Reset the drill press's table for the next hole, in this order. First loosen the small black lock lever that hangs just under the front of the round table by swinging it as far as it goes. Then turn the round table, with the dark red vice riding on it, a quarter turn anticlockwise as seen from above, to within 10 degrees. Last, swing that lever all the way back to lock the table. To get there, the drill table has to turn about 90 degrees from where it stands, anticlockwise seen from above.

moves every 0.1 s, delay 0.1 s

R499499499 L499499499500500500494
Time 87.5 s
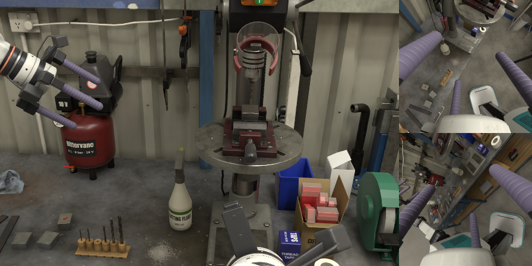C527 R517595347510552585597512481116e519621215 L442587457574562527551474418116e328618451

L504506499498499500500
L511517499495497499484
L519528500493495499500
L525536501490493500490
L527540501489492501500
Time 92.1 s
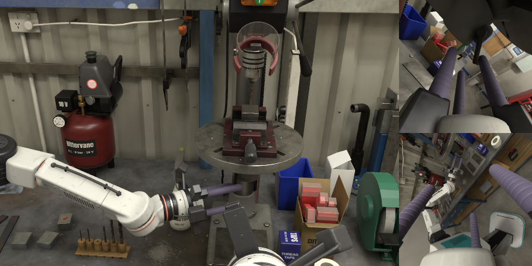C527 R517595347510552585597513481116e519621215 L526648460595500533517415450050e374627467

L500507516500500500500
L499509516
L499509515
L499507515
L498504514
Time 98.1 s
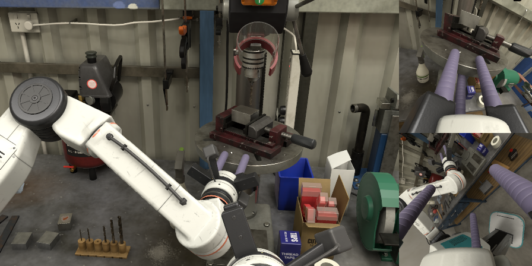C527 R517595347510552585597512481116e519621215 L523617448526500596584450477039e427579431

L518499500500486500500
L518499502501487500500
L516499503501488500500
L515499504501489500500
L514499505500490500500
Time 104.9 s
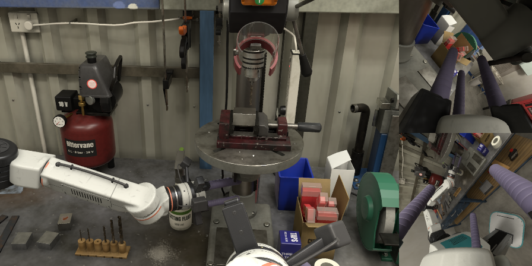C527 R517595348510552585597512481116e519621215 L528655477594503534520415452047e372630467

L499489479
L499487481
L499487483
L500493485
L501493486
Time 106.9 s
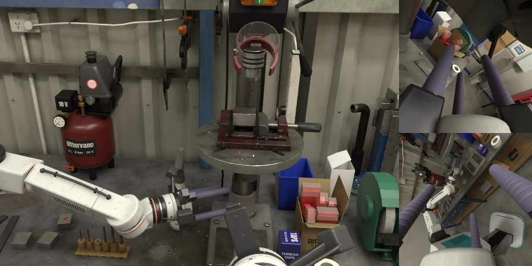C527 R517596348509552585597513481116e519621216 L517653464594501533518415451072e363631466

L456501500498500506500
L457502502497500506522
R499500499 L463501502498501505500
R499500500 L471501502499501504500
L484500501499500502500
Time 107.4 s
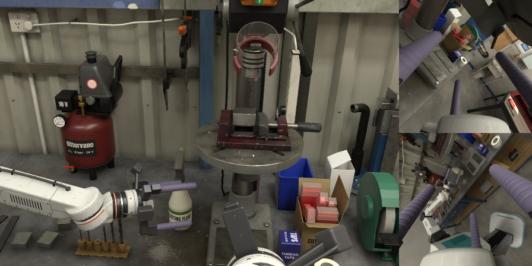C527 R517595347510552585597513481116e519621216 L494654465594512532527416453116e338632458

hold
hold
hold
hold
L498499499
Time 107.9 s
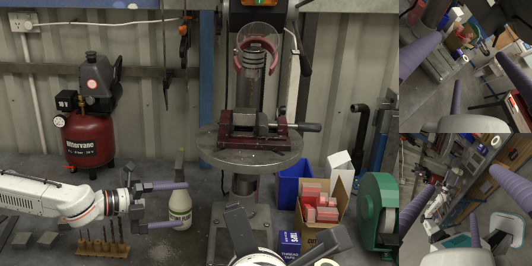C527 R517595347510552585597513481116e519621216 L490654466594514532528416454116e333633455

L497499498
hold
hold
L500499500
hold
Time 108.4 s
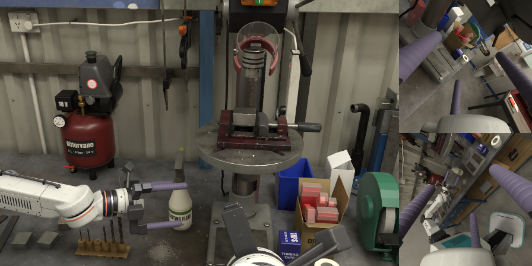C527 R517595347510552585597513481116e519621216 L490654465594514532528416454116e333634455

hold
hold
hold
hold
hold
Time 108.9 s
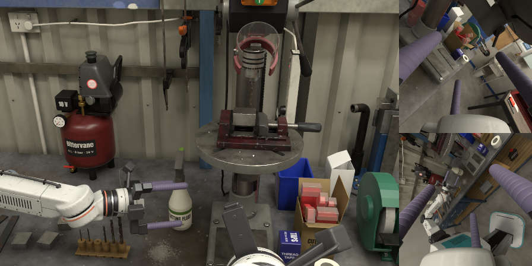C527 R517595347510552585597513481116e519621216 L490654466594514532528416454116e333633455

hold
hold
hold
hold
hold
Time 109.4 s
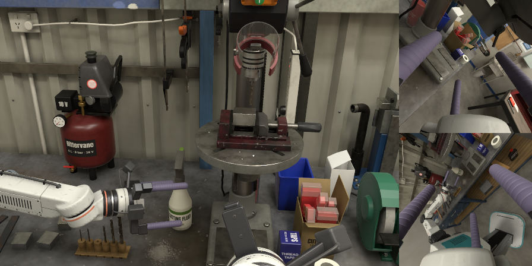C527 R517595347510552585597513481116e519621216 L490655466594514532528416454116e333633455

done
